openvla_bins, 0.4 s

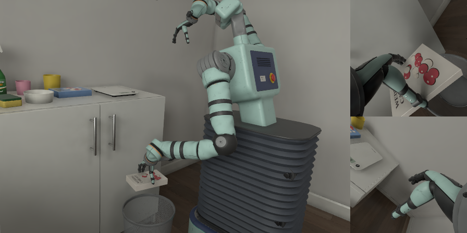R 30 -400 1353, -7 97 25, -73 -22 64, 81, tips 13 -10 103, 18 89 104, 3 90 105. L -130 282 1175, -7 97 24, 54 24 -81, 81, tips 13 19 99, 18 -98 99, 4 -99 100. Camera 1039, 7 -97 -25

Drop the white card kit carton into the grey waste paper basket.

128 128 128 128 128 128 255 128 128 128 128 128 128 128 128 128 133 188 156 128 128 128 255 128 128 128 128 128 128 128 128 128
